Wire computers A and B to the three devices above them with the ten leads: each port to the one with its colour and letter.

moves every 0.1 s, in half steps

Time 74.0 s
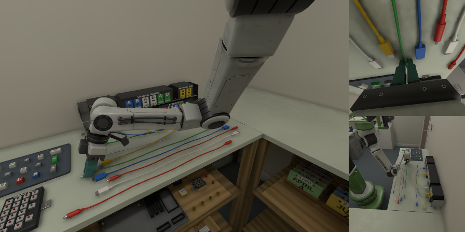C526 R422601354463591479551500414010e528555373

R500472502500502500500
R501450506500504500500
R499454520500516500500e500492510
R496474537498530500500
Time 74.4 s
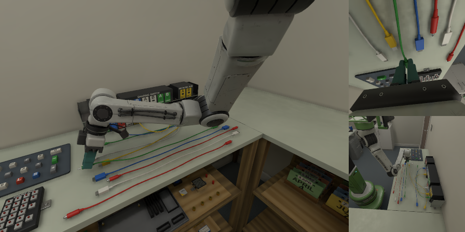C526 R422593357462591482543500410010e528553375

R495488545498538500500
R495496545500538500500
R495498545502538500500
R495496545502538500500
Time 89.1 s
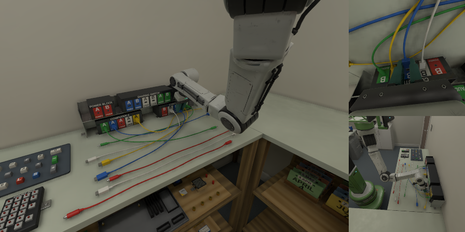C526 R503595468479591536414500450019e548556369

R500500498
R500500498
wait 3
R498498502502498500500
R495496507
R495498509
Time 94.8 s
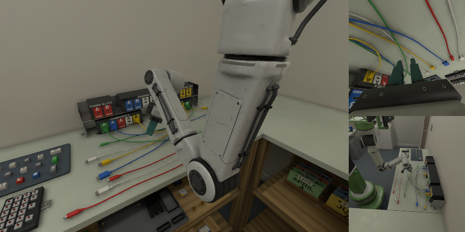C526 R469586393457590500502501400022e519570322

R465500421498468500500e464494449
R471500436500472500500e503500471
R475500443500476500500e530504487
R474500441500476498500e538504494
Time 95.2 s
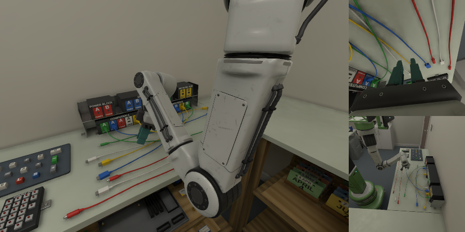C526 R463586379458590491522500402022e517570314

R474498441500476500500e534504497
R474498439500476500500e530504497
R471500434498474500500e528502500
R468500426498470500500e524502500
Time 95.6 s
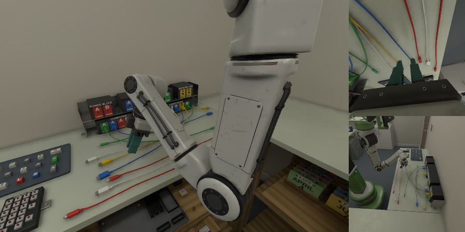C526 R457586365461591483539500408022e524570313

R468500426500470500500e520500501
R467504432500474500500
R469510448500480500500
R477514469
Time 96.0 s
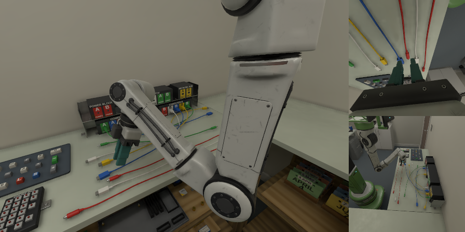C526 R450588353465591477555500416022e526570313

R483514484500496500500
R491508493
R496504499
hold
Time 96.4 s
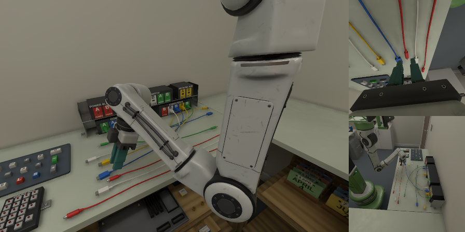C526 R448590352465591477555500417022e526570313

hold
R495516497500504500500
R489536492500508500500
R488546490500508500500
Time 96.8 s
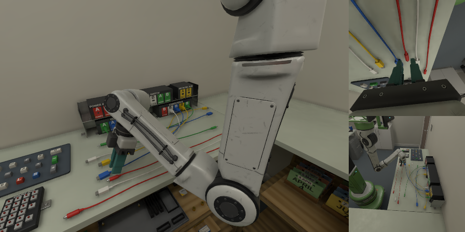C526 R447595350464591478552500415022e527570311

R491542493
R493532497500502500500
R498520498
R500508498
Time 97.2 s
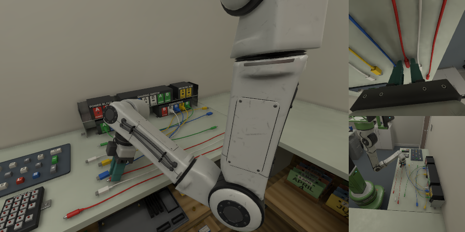C526 R446600350464591478551500414022e528570308

R500502500
hold
R500498500500500500478
R500498500
hold
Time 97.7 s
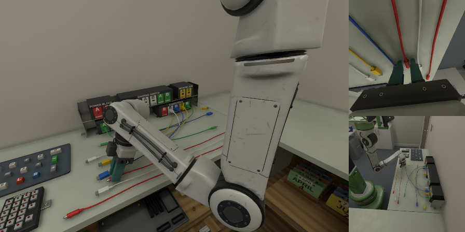C526 R446601350464591478551500414017e528570308

R500500500
hold
hold
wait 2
R500474502500502500500
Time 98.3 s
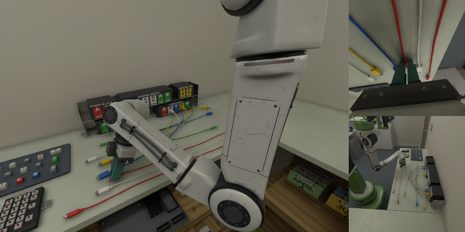C526 R446601350464591478551500414011e528570308

R499450506500506500500
R496456525500516500500
R491476546500528500500
R489488558500536500500
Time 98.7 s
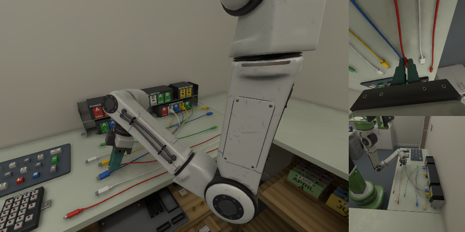C526 R445593355462591483540500409011e526570313

R489492560500538500500
R489494560500538500500
R489494560500538502500
R491492558500538502500
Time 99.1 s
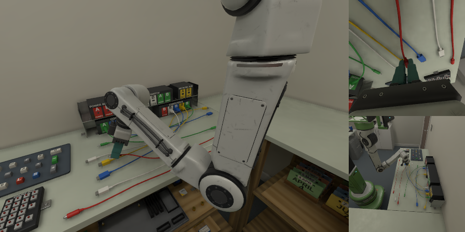C526 R442591368458591494514500401011e525571318

R491490558500538500500
R491490558500538500500
R491488558500538500500
R491486558500538500500
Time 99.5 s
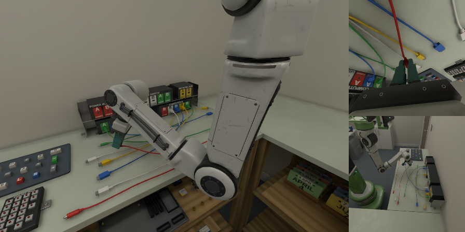C526 R441590379458591504489499401011e523570325

R491484558502538500500
R493486558502538500500
R493488558500536500500
R493490560500536500500
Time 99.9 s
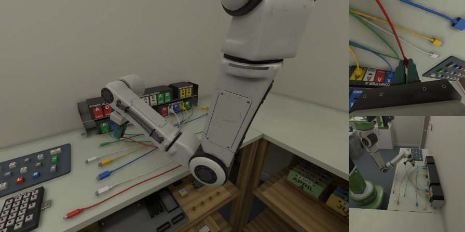C526 R439587391461591516462500408011e520569334

R493494558500538500500
R493498558500538500500
R493502558500538500500
R493506558500538500500e490488540
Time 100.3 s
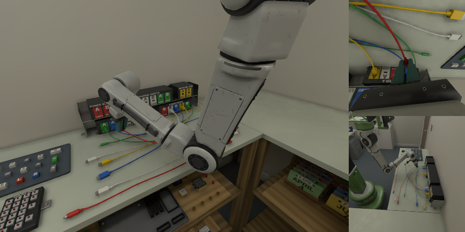C526 R437586405468591527435500424011e517567342

R495508558502538500500e488488540
R495510558502536500500
R492512554500534500500
R488524551500524502500
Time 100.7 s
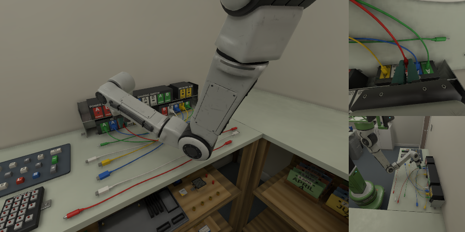C526 R436589418477591535417500444011e514564351

R485536543500514502500
R485530531
R489516520
R494506511
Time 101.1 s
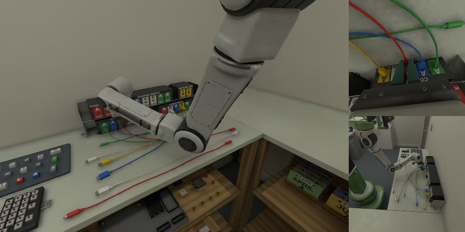C526 R433594425478591536414500450011e511562355

R497500505
R498498502
hold
hold
hold
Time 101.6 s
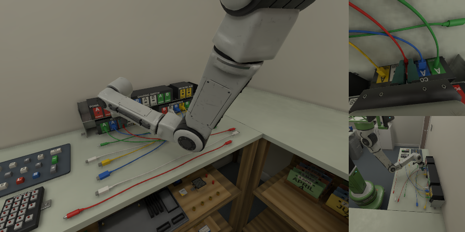C526 R432595426478591536414499449011e511562356

R500498502500500498500
R497500507
R495500509
R495500509
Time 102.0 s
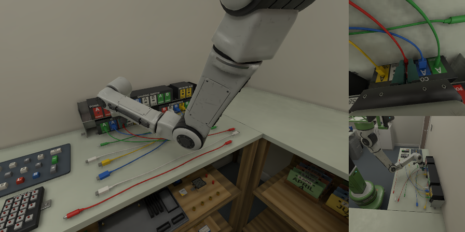C526 R432595427479591536414500449011e510561357

R495498509
R493498509
R494498511
R494498511
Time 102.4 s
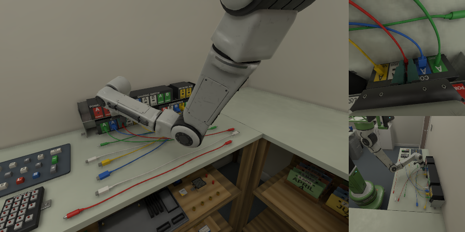C526 R431595429479591535414500449011e509560359

R492498513
R490498516
R491498518
R493498517
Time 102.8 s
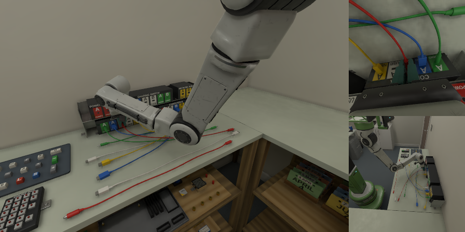C526 R430595430480592534414500449011e508559360

R491498518
R500500500500500500500
R500500502504500501500
hold
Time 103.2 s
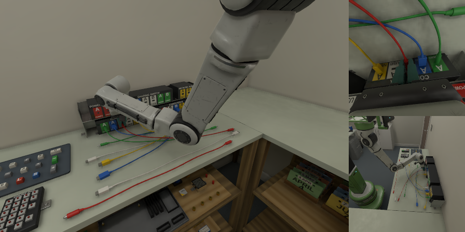C526 R430595430480592535414501449011e508559360

R501500504502500502500
hold
hold
R501498504502500502510
R500498502
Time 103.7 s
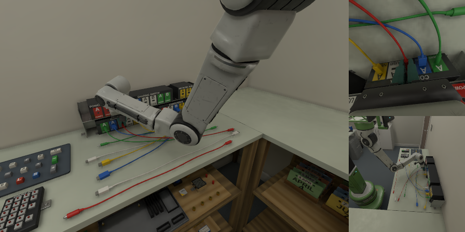C526 R430595430480591535414500449011e508559360

R502498500
hold
hold
hold
hold
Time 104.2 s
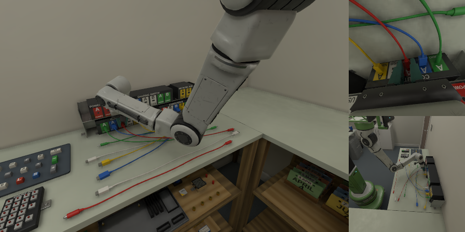C526 R430595430479591536414500449021e509560359

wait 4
R500500498
hold
hold
hold
R508478487
R514458471500498500500
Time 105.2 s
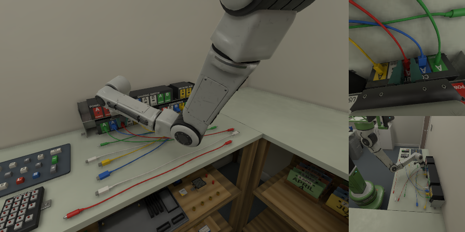C526 R431593428479591536414500449021e509560359

R517458453500486500500
R516470437500474500505
R515484429500468500500
R513494431500464500500
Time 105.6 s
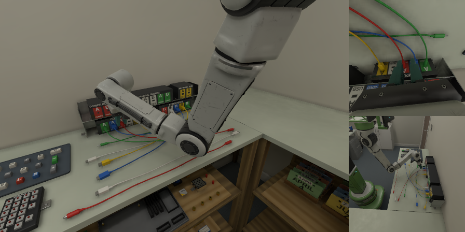C526 R434586416473591532423500436021e513564351

R510500434500462500500
R509500432500464500500
R511500431500464500500
R511500431500462500500
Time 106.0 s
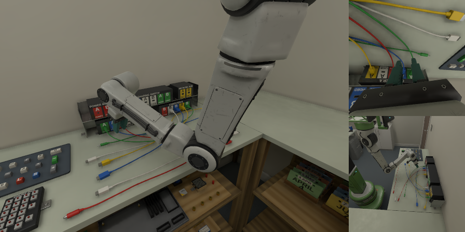C526 R436586402465591524443500418026e518568341

R509500432500462500500
R511500431500464500500
R511500431500464500500
R511500431500464500500
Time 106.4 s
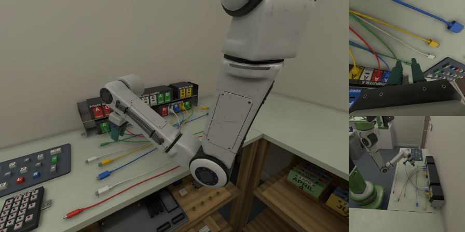C526 R438586389460590516465501406026e521570330

R511500431498464498500
R511500431498462498500
R513500431500462500500
R513500431500464500500
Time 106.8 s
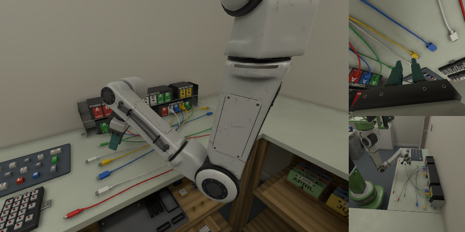C526 R441586372458591503495500400026e524571322

R513498429500464500500
R513498429500462500500
R513500431500462500500
R514500433498464500500
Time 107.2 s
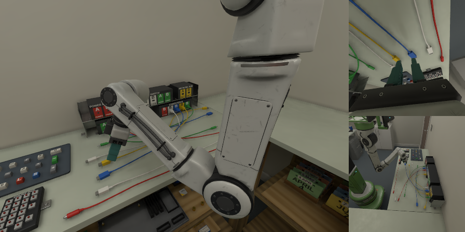C526 R444586357459591491522501403026e526570314

R513500431498464500500
R514500433500464498500e507496468
R507504442500470498500e506496475
R499510456500478500500e505498483
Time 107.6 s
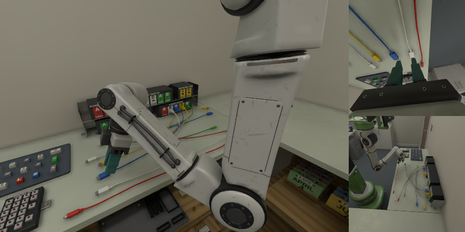C526 R446586344463591481546500411026e528570307

R491514471500488500500
R488514486500496500500
R491510495
R496504499
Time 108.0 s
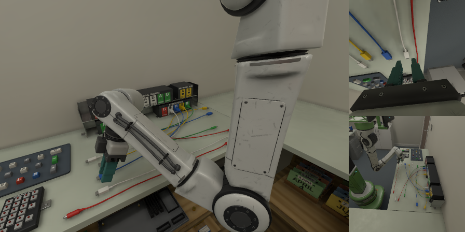C526 R445589340464591479551500414026e529570306

hold
hold
hold
R493518497
R489538496500498500500
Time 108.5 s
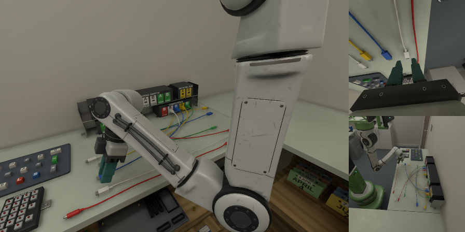C526 R444591339463591479551500414026e529570306

R489546494
R491544493
R495532495
R498520498500500500500
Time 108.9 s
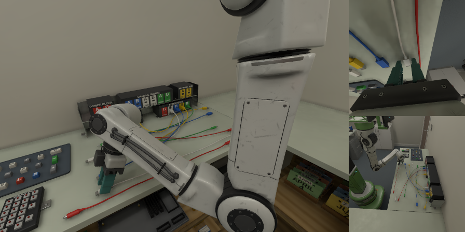C526 R442600338464591478551500414026e530569304

hold
R500502500
hold
R500500500500500500474
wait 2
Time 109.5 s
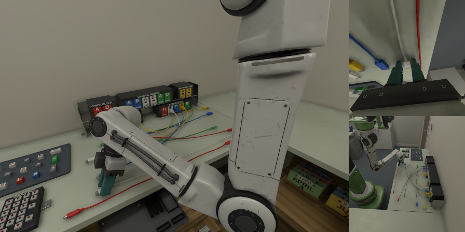C526 R442601338464591478551500414026e530569304

hold
hold
hold
hold
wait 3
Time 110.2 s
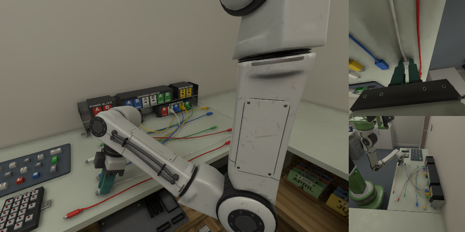C526 R442601338464591478551500414015e530569304

R500472502
R502450510500504500500
R499456535500518500500
R499476557500530500500
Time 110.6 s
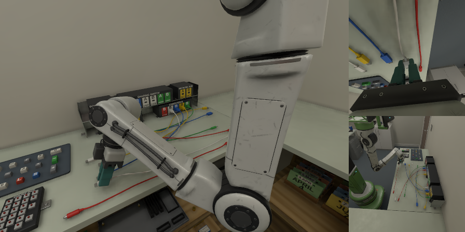C526 R442594341463591481547500412015e529570307

R499488571500536500500
R500494573500538500500
R501496573500538500500
R501496571500538500500
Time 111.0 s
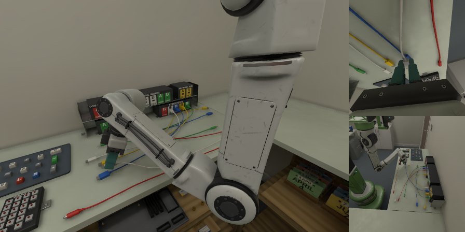C526 R442592357459591491521500402015e526570312

R503496568500538500500
R505496568500538500500
R506496566500538500500
R508494564502538500500
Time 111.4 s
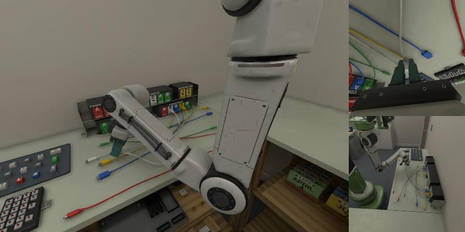C526 R443591371458591503493500400015e525571317

R508496562502538500500
R508496562500538502500
R508496564500538502500
R508496564500538500500
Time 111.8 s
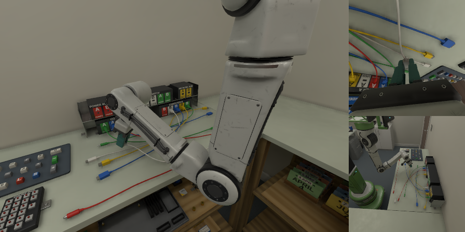C526 R444591384460590515465500406015e524571322

R506496566500538500500
R505496570500538500500
R502494575500538500500
R498494579502538500500
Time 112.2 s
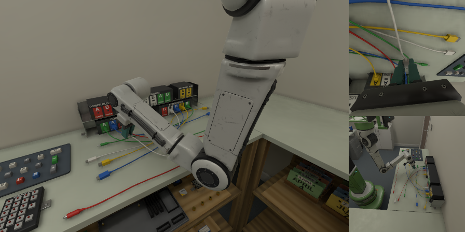C526 R445590399466591525440500420015e521570332

R497496582502538500500
R497496583500536500500
R496496588500536500500e485480573
R495500586500536500500
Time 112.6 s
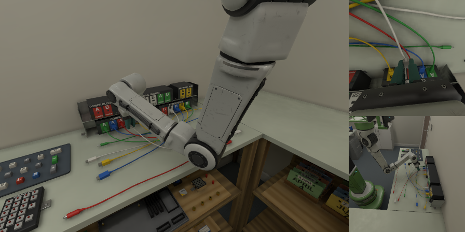C526 R444589417474591533421500439015e518567346

R491516570500526500500
R486530549500512502500
R485528533
R489516522
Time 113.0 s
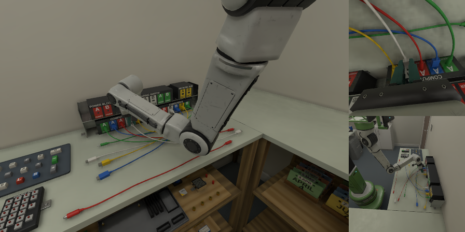C526 R442594429478591536414500449015e515563354

R492506511500500500500
R497500505
hold
hold
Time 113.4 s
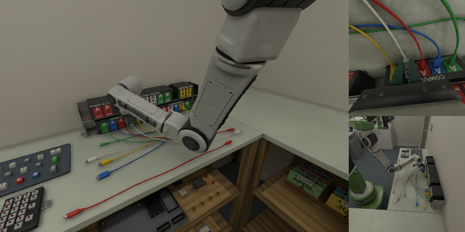C526 R441595431478591536414500449015e515563356

hold
R498500500
R497500505
R495498507
R493498509
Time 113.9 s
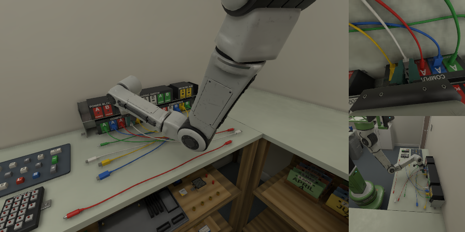C526 R440595432478591536414500449015e514562357

R493498509
R493498509
R494500511502502500500
R492500513
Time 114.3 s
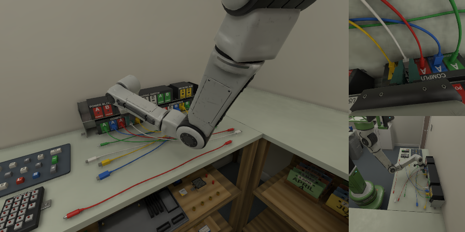C526 R439595433480591536413500450015e513561358

R490500516
R489500518
R487500522
R487500522
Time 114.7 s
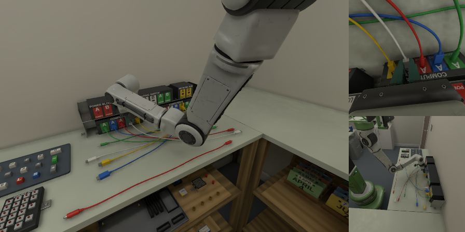C526 R439595435480592535413501450015e512560360

R489500520
R498500500502500502500
hold
hold
